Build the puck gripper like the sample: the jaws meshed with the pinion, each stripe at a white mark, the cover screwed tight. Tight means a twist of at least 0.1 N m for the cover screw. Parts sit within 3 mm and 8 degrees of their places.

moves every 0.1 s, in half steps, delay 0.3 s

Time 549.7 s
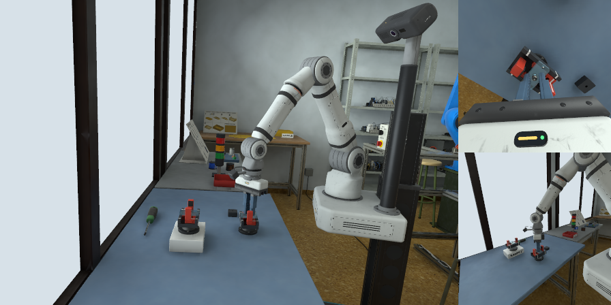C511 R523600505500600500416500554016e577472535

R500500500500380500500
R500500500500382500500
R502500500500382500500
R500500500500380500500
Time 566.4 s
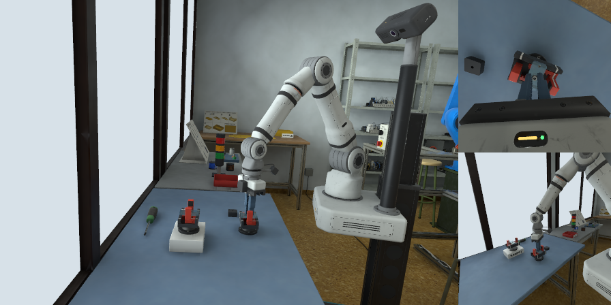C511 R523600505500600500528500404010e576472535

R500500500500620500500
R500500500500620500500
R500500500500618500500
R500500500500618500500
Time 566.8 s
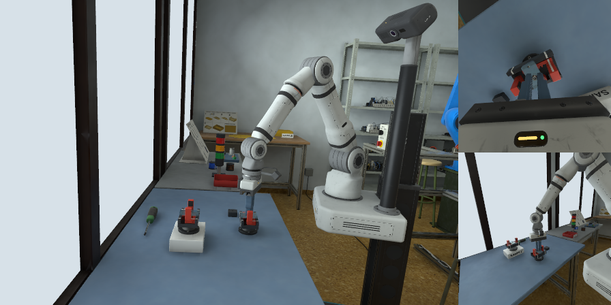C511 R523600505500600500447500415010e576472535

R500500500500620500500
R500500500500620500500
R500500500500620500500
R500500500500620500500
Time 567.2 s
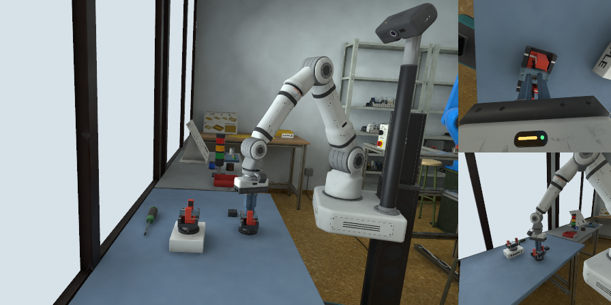C511 R523600505500600500402500482010e576472535

R500500500500612500500
R500500500500574500500
R500500500500532500500
hold
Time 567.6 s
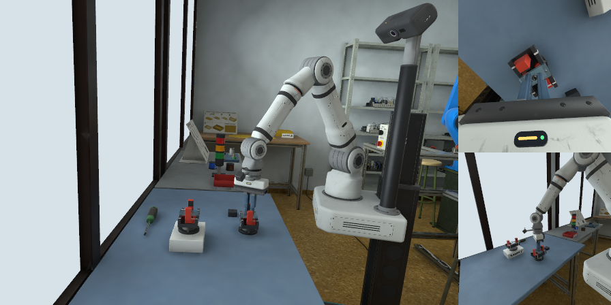C511 R523600504500600500420500560010e576472535

hold
R500500500500500500510
R500500500500500500506
hold
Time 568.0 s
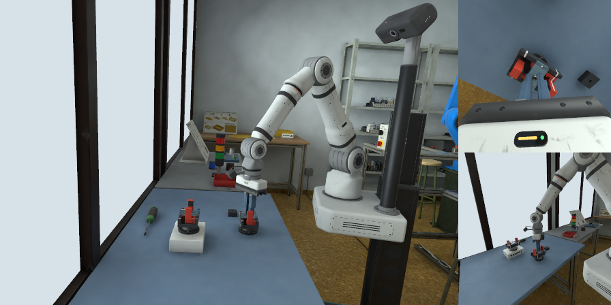C511 R523600504500600500436500577010e576472535

hold
R502496500
R502476500
R496452502500498502500
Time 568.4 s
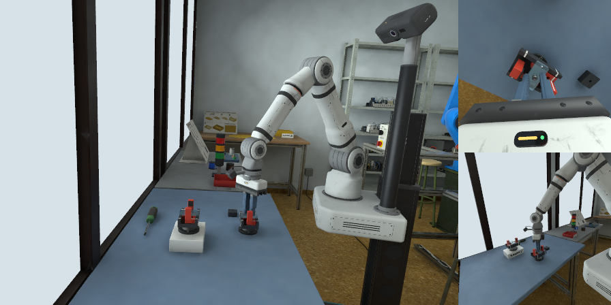C511 R523600504500600500436500577015e576472535

R474442505498492506500
R447448511493484510540
R421466516491476514500
R405480519489470517500
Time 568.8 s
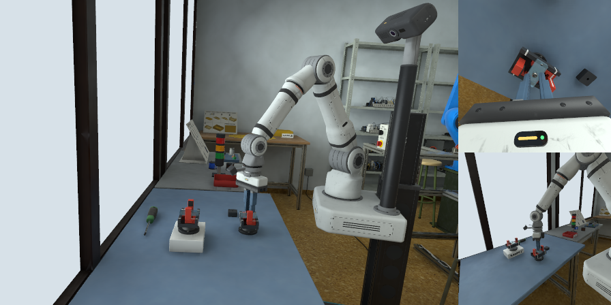C511 R522594505499600500436499576016e580469538

R399490519489468519500
R399496519487468519500
R401500519485468519500
R401502519485468517500
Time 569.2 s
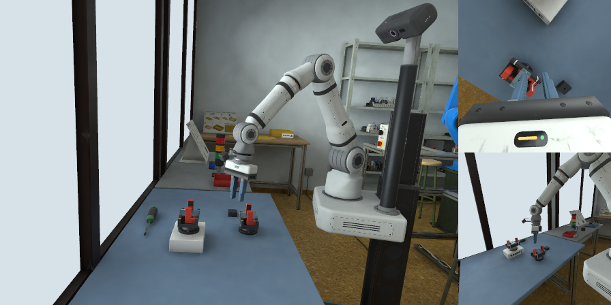C511 R506587508490599492423497564037e576470542

R401504517485468517500
R401508517485466515500
R403510517483466515500
R403512517481466515500
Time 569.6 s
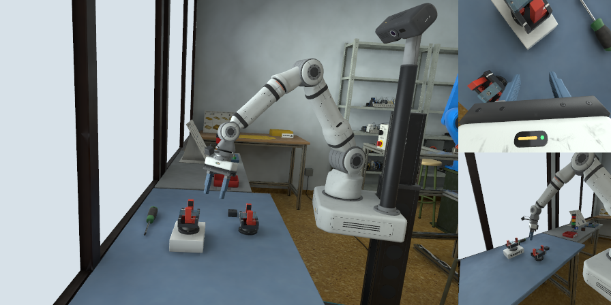C511 R483587512481596478410492543056e566476546

R405514517481466513500
R403518517481468513500
R401524517479468511500
R403528517479468509500
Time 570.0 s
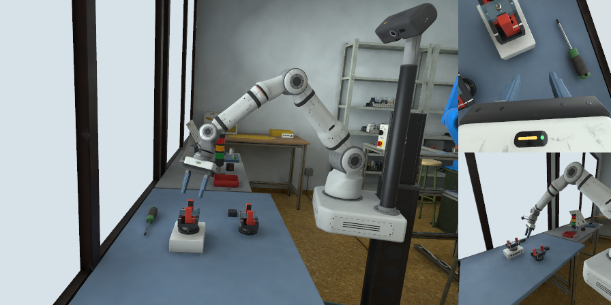C511 R466589515479591463404488525056e552487551

R409534515482470507500
R421538514486476507500
R443538511490486505500
R466532508494492504500
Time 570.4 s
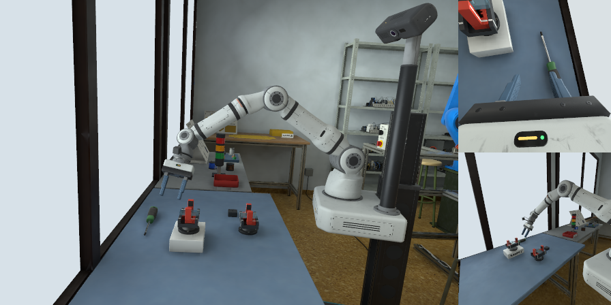C511 R446594518484583447401484504056e537508557

R484520503
hold
hold
hold
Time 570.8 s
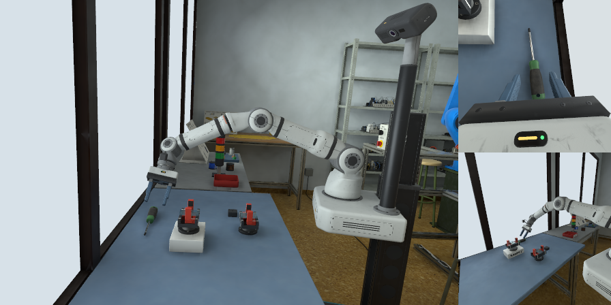C511 R435602520487580441402481495056e530524559

hold
R500512500500496500500
R502526500500492500500
R498540500
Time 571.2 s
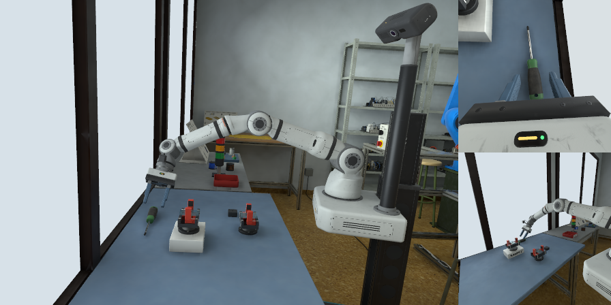C511 R435602520487579441402481496056e530524559

R494540500
R494534500
R496526500
R498514500
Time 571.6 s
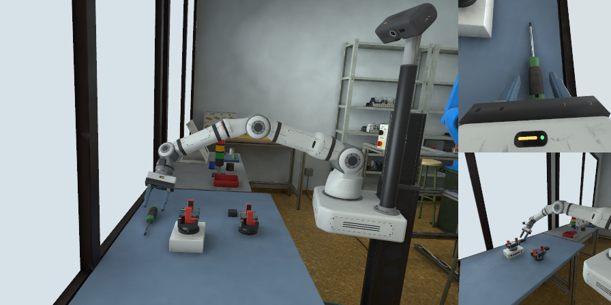C511 R435608520489580440402481492056e528530559

hold
hold
R500500500500500500460
R500498500500500500460
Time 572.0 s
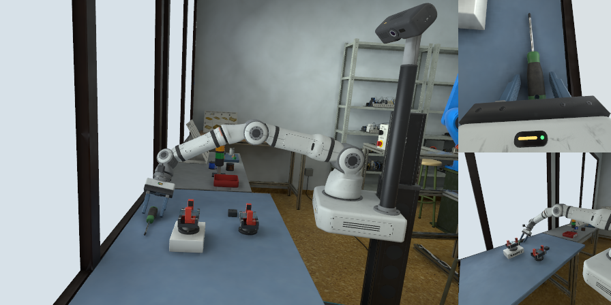C511 R434612520489579440402481492056e527533559

R500498500500500500460
R500498500500500500460
R500500500500500500462
hold
hold
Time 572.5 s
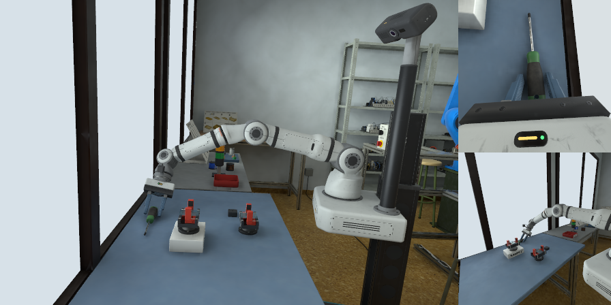C511 R434612520489579440402481492033e527533559

hold
R500486500
R500468500
R500440500
R502422500
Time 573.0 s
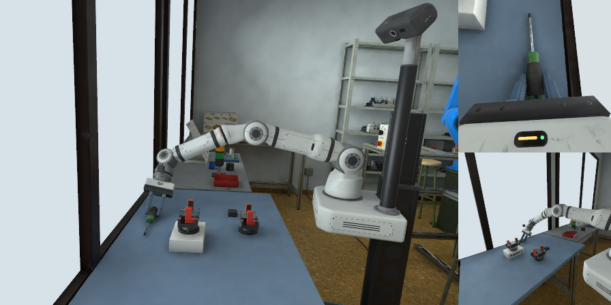C511 R434612520490579440402481492031e527533559

R502404500
R506396498498500498500
R508392498498500494500
R514398499500502492500
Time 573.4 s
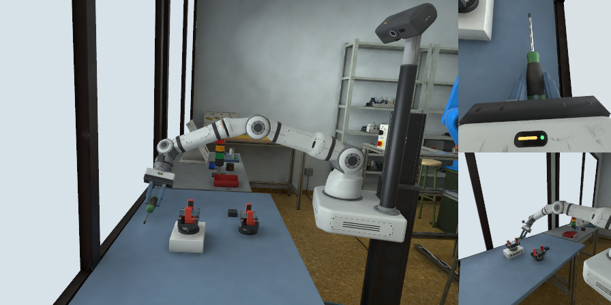C511 R434595520489580440402481492031e529525559

R524426495501502484500
R536464492501504478500
R532528492501504478500
R522576495501502484500
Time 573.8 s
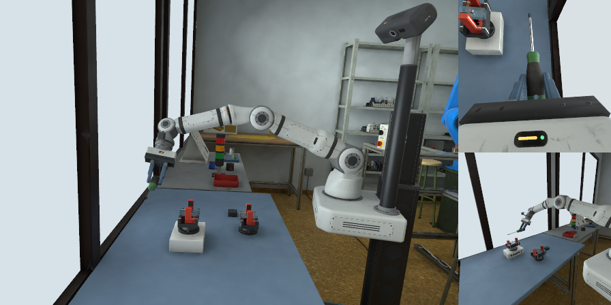C511 R437578520493580441401487493031e532517559

R514604497501502490500
R508606498
R506598500
R502590502498500500500
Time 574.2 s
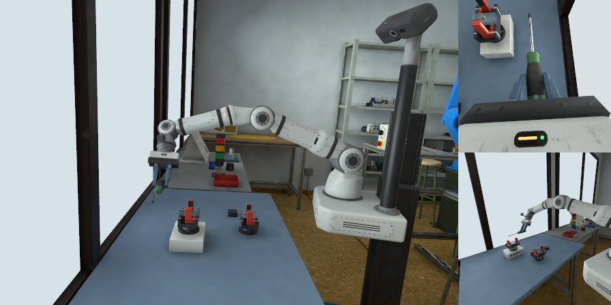C511 R442589519502581441400499495031e531520558

R500576502
R500560500
R500536498
R502522500502500500511
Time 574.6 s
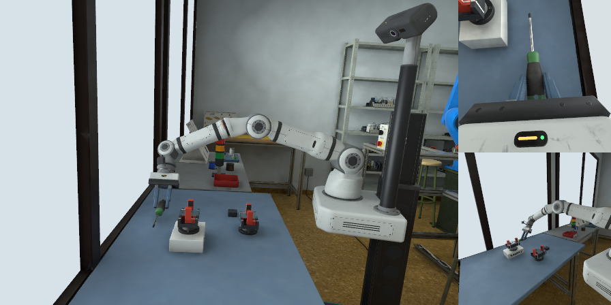C511 R442610519503581441400500496031e528529558

R500512500
hold
hold
R502498500498500500504
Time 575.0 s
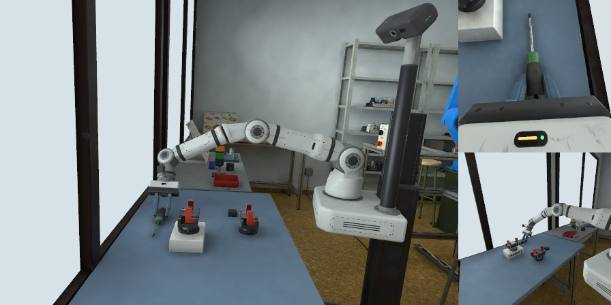C511 R443612519502581441400499496033e528532558

R502496498486500499500
R500498500474500499500
R500500500460500498500
R500496498452500499500
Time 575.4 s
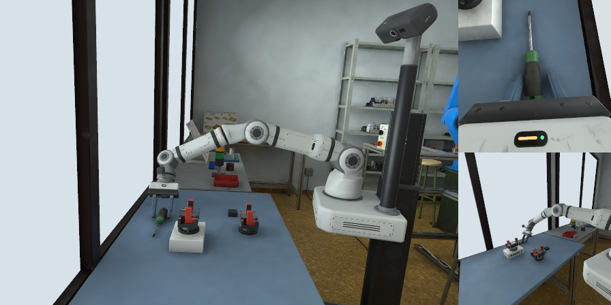C511 R443614518503579439400500496046e527533559

R500498498454500500500
R500496500464500500460
R502498500478500499460
R500498500492500500460
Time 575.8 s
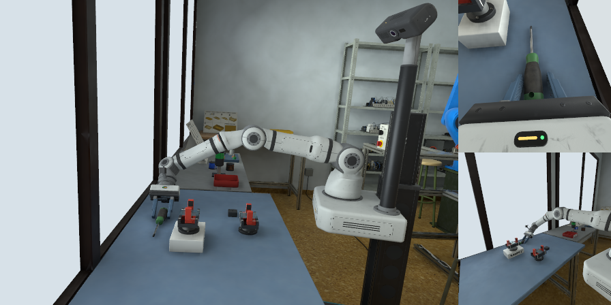C511 R442613518503558418400500496046e526542565

R500500500498500500461
hold
hold
hold
